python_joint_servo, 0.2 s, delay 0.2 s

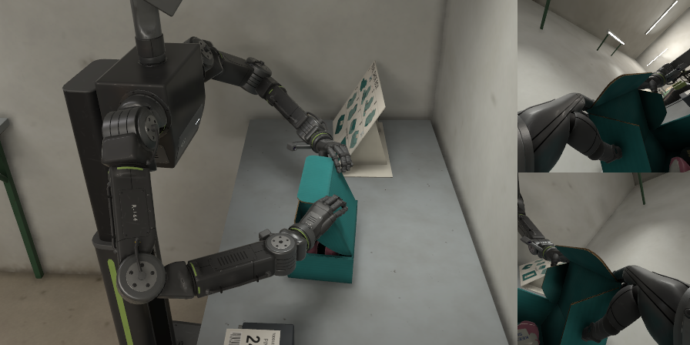R joints 13 48 -33 106 139 -27 -87, 480 -99 180, 32 74 -59, 37 48 80, 67, tips 13 -1 105, 18 79 105, 3 78 105, -10 79 102, -23 76 91. L joints 33 58 -64 107 12 20 49, 479 93 179, 34 -73 -60, -38 47 -79, 53, tips 13 -9 105, 17 -73 106, 3 -74 105, -10 -73 102, -23 -72 92. Torso joints 831. Base. Camera 577 -1189 990, -20 82 -53, 98 20 -5
right.servo_j([0.228, 0.830, -0.583, 1.845, 2.432, -0.478, -1.512])
right.gripper.move(0.067)
right.move_thumb(0.013, -0.001, 0.105)
right.move_index(0.018, 0.079, 0.105)
right.move_middle(0.003, 0.078, 0.105)
right.move_ring(-0.010, 0.079, 0.102)
right.move_little(-0.023, 0.076, 0.091)
left.servo_j([0.580, 1.018, -1.111, 1.871, 0.211, 0.342, 0.860])
left.gripper.move(0.053)
left.move_thumb(0.013, -0.009, 0.105)
left.move_index(0.017, -0.073, 0.106)
left.move_middle(0.003, -0.074, 0.105)
left.move_ring(-0.010, -0.073, 0.102)
left.move_little(-0.023, -0.072, 0.092)
torso.move(0.831)
base.move(0.000, 0.000, 0.000)

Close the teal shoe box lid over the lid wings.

right.servo_j([-0.015, 0.641, -0.351, 1.765, 2.459, -0.723, -1.978])
right.gripper.move(0.056)
right.move_thumb(0.013, 0.006, 0.106)
right.move_index(0.018, 0.073, 0.106)
right.move_middle(0.003, 0.076, 0.105)
right.move_ring(-0.010, 0.072, 0.102)
right.move_little(-0.024, 0.074, 0.092)
left.servo_j([0.279, 0.939, -0.907, 1.801, 0.170, 0.555, 0.479])
left.gripper.move(0.048)
left.move_thumb(0.013, -0.010, 0.105)
left.move_index(0.018, -0.069, 0.105)
left.move_middle(0.004, -0.071, 0.105)
left.move_ring(-0.010, -0.067, 0.102)
left.move_little(-0.024, -0.069, 0.091)
